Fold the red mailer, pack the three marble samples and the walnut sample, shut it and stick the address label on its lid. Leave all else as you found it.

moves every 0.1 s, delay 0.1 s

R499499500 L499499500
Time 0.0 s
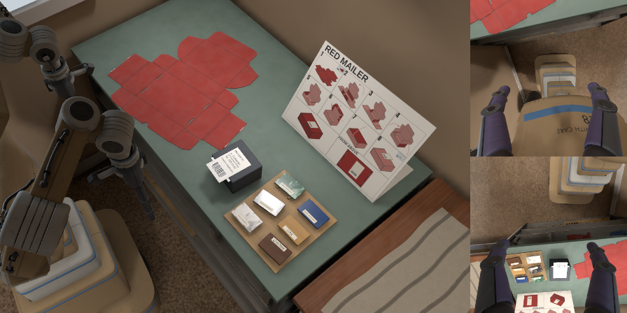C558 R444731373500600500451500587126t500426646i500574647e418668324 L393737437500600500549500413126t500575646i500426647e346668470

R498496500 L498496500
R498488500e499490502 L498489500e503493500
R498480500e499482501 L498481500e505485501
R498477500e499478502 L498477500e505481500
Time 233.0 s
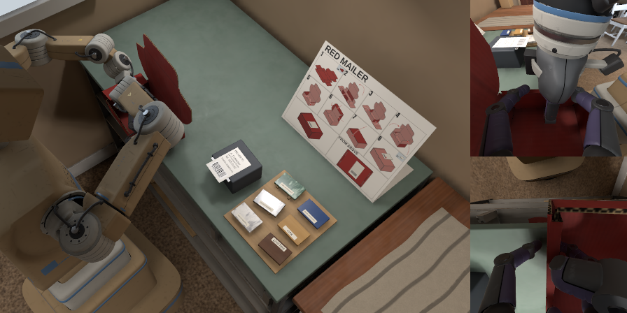C558 R441801450513599508444500583022t500481646i500519646e456709402 L438782453549547426417500444060t500536647i500460647e347741500

hold
hold
R500499498t500505500i500496500 L485496520502502497500t500495500i500505500
L470492542506504494500
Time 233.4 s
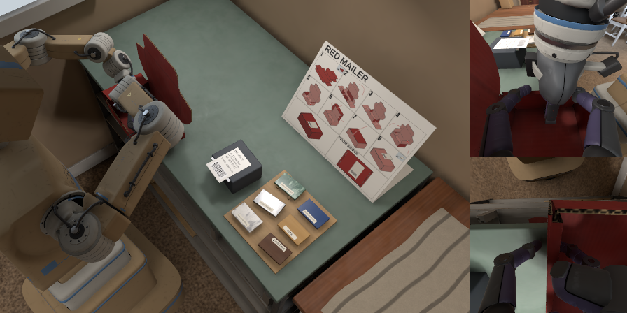C558 R441801450513599509444500583022t500481646i500519646e456709402 L438781452549547427417500444057t500537646i500463646e347740500

R499498499t500505500 L465487550510508489500i500505500e474474514
Rt500505500i500496500 L467484549514513484500t500497499e482468511
Rt500505500i500496500 L467482550517516482500t500492498i500511498e486464506
Rt500505500i500496500 L468483548518516481500t500496499i500505499
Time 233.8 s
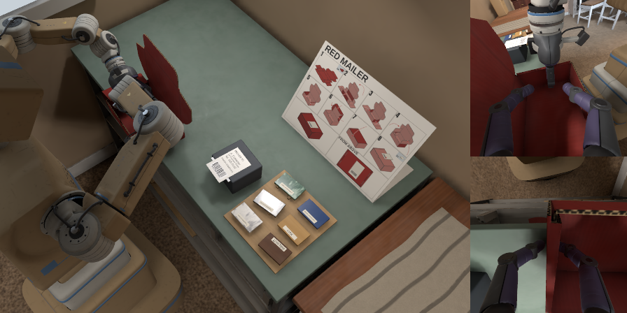C558 R441801450513599509444500583011t500487646i500515646e456709402 L423776476548550428412525459046t500531646i500468646e334727507

Rt500505500i500495500 L472488542520518478500t500502500i500499500
Rt500503499i500495498 L477494535522521476500t500504501i500496501
Rt500508496i500486494 L480497531524522475500
Rt500514492i500479489 L481499530525522474500
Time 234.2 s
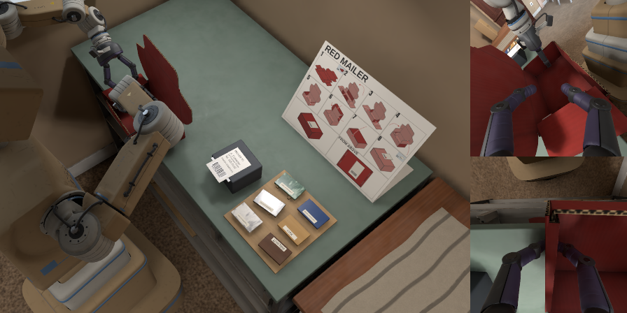C558 R441801450513599508444500583007t500490647i500513647e456709402 L412772492547554430419557490042t500530645i500471646e331718507

Rt500515492i500478489 L481500528525522474500
Rt500515492i500477489 L482502526524521475500
L486515522519516480500
L490528515512510488500
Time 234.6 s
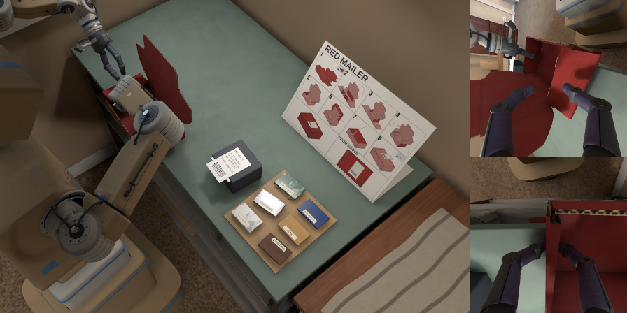C558 R441801450513599509444500583004t500492645i500512646e456709402 L404774507549560437456579541044t500531646i500470646e328712507

L494531507507505494500
L497525501503502498500
L499513499
hold
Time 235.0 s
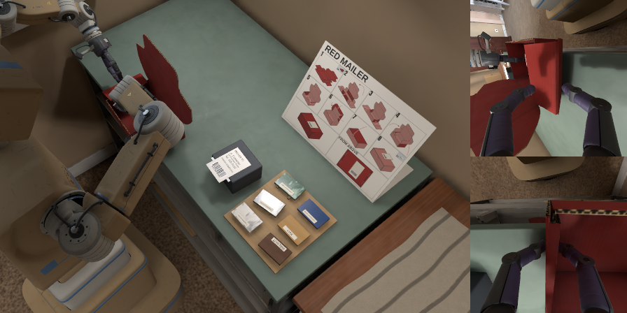C558 R441801450513599509444500583004t500492645i500512646e456709402 L401786510549561438466579551044t500531646i500470646e330718507

hold
hold
hold
L507502487502499501500
L514504477504499502500
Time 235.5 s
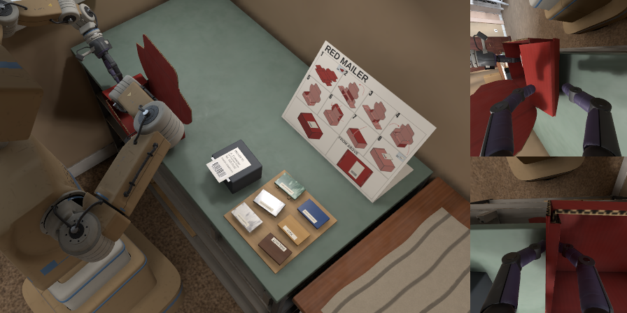C558 R441801450513599509444500583004t500492645i500512646e456709402 L401787510549562438465579551044t500531646i500470646e330718507

L514498476509498505500
L511491480515497507500e496477498
L511491480520497510500e504471497
L511494480524497512500
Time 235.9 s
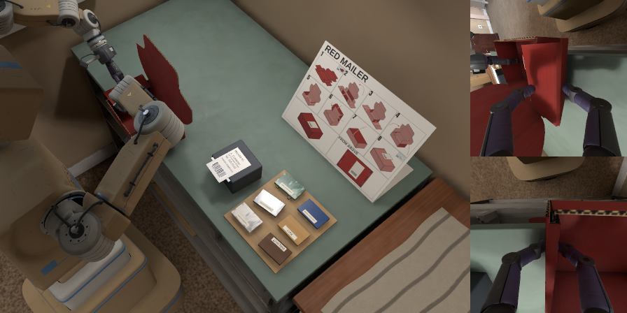C558 R441801450513599508444500583004t500491645i500512646e456709402 L407787501545575452457566562045t500531646i500470646e328710507

L509497484525498513500
R500499499 L507500489524499514500
L505505492522500514500
L503507494519500512500
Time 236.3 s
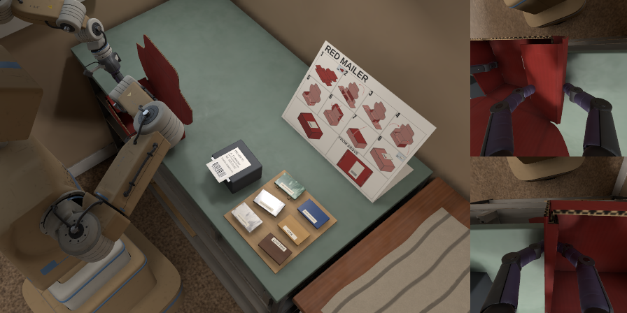C558 R441801450513599508444500583004t500491645i500511646e456709402 L410787497532593480447535577045t500532646i500470646e336701504

L501504497512500507500
Lt500498500
L499500499501500501500
hold
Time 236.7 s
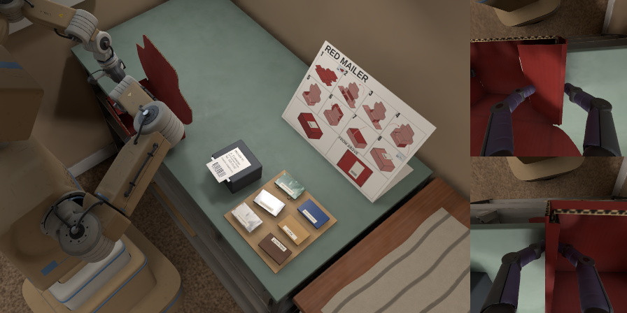C558 R441801450513599508444500583004t500491645i500511646e456709402 L411789496521598497444514582045t500532646i500470646e346698500

hold
L500506498506500505500t500494499i500507499
L500514498511500508500t500481494i500526492
L500516498509500506500t500470488i500541481e524504489
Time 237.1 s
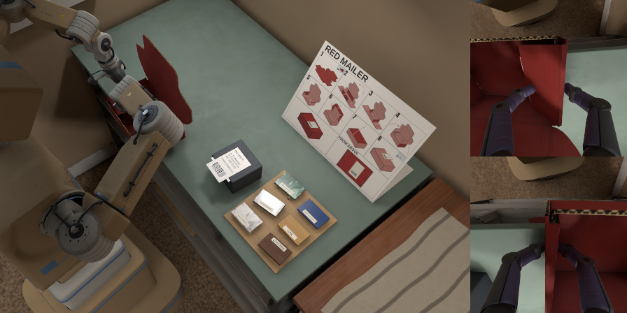C558 R441801450513599508444500583004t500491645i500511646e456709402 L411791496518598501444509582043t500530646i500471646e349698498

L499517500t500471487i500540479e512508496
L499515500t500474488i500529485e505511501
Ri500480490 L498514500t500476490i500520492e503510502
L498515501499500500500t500477491i500524489
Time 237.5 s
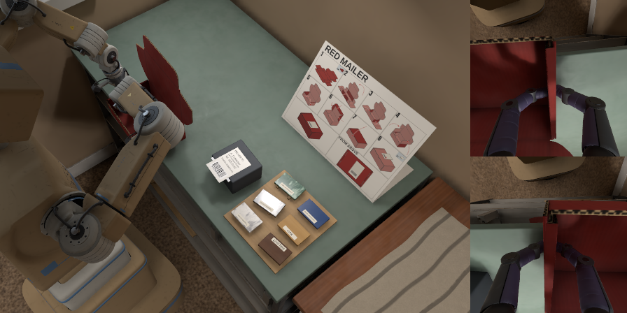C558 R442801450513599508444500583004t500490646i500510646e456709402 L410796497513599510443499582002t500514640i500495637e355699496

L497516501
L497513501t500479490i500526486
L497511502
L496511502
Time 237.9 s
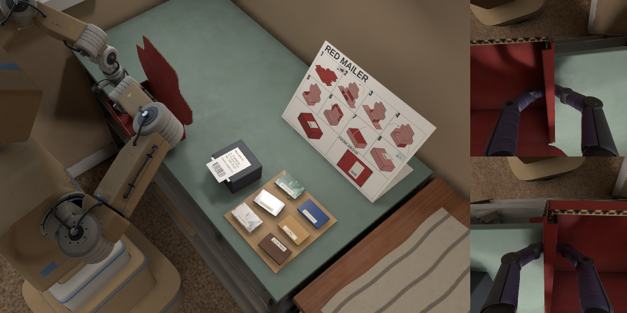C558 R442801450513599509444500583004t500490645i500510646e456709402 L410798498513599510443500582002t500512641i500493639e354700496

L496510503
hold
L496509502
hold
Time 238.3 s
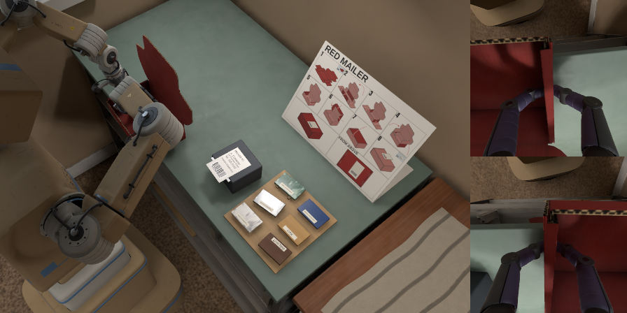C558 R442801450513599509444500583004t500490645i500510646e456709402 L410797498513599509443500582002t500511641i500492639e354700497

hold
L496510502
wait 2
Rt500508497i500490496 Lt500485494i500522491
Rt500501500i500499500 Lt500488496i500517495
Rt500498500i500502500 Lt500491497i500513496
Rt500496500i500504500 Lt500493498i500511497
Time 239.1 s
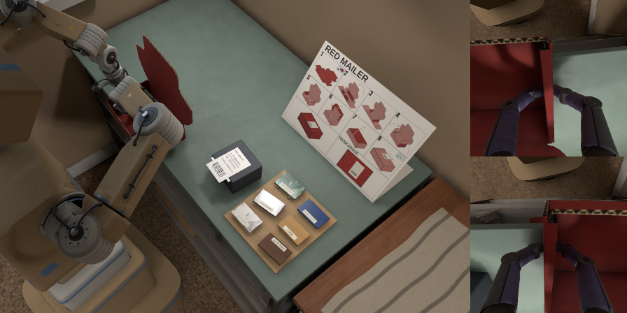C558 R442801450513599509444500583006t500489646i500511646e456709402 L410798498513599509443500582003t500511641i500491641e354700497

Rt500489499i500511500 L497507501t500495498i500511496
Rt500475499i500525500 Lt500496499i500510497
Rt500478500i500523500 Lt500493498i500512496
Rt500486500i500515500 Lt500494499i500511497
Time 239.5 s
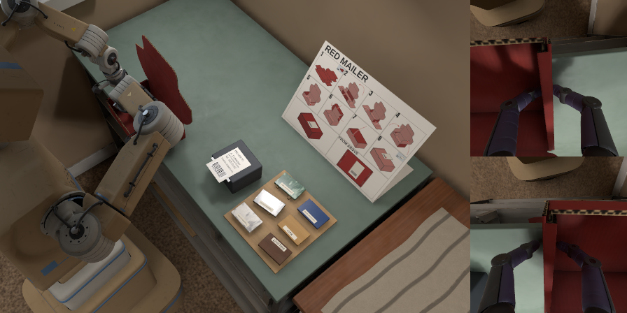C558 R441801450513599509444500583039t500471646i500526646e456709402 L409800498513599509443500582004t500512642i500491641e354701497

hold
hold
Lt500493498
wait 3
R500485499
R500461499e497470494
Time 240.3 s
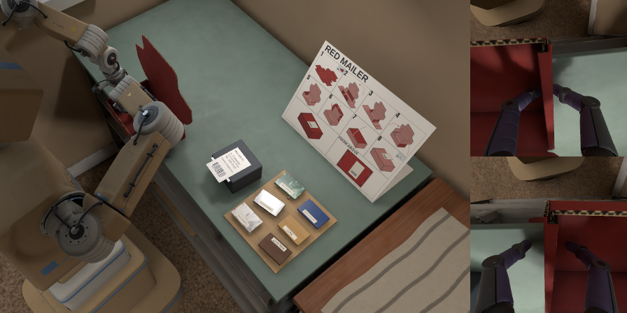C558 R441801450513599509444500583056t500463646i500536646e456709402 L409800498513599509443500582004t500512643i500491642e354701497

R499449500500503503500e499462489
R497454502501507508500e505474488
R496467507503514516500e515491488
R494483511504522525500
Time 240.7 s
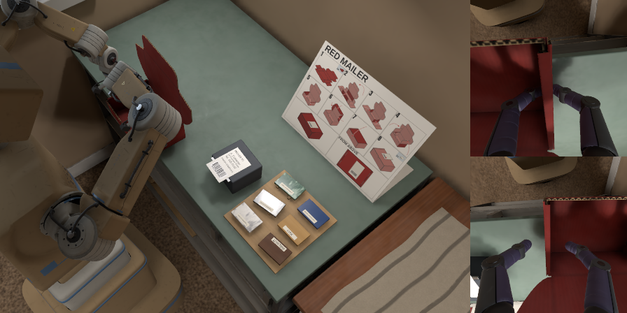C558 R440781451505599510451494587056t500463646i500536646e459696397 L409800498513599509443500582004t500511643i500491642e354701497

R493493513505526530500
R492495513506527531500
R491496514506527531500
R489498515506529531500
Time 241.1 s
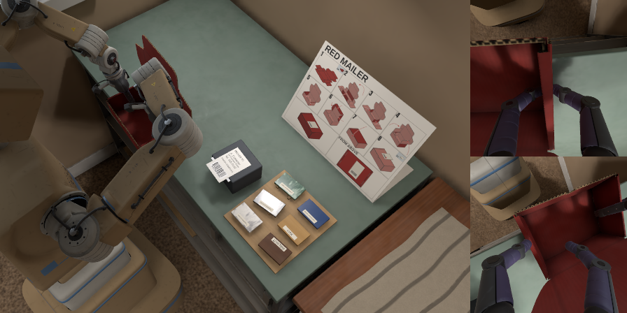C558 R437778457473594520489476596056t500463646i500536646e471704391 L409800498513599509443500582004t500511643i500491642e354701497

R486500519505530530500
R482502523505530530500
R479504525504530529500
R478505526504531530500
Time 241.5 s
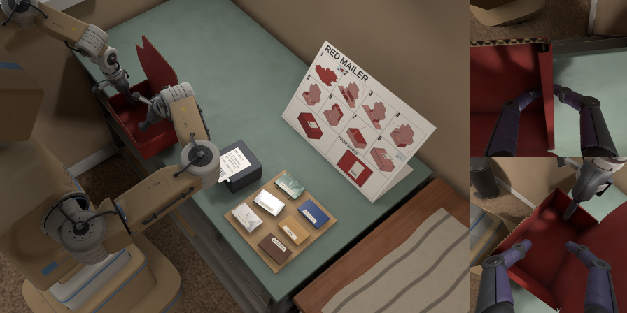C558 R430777466449574544542476588057t500463646i500536646e481723382 L409800498513599509443500582004t500512643i500491642e354701497

R476505528504529527500
R474505532504523522500
R475504530503515514500
R479504526
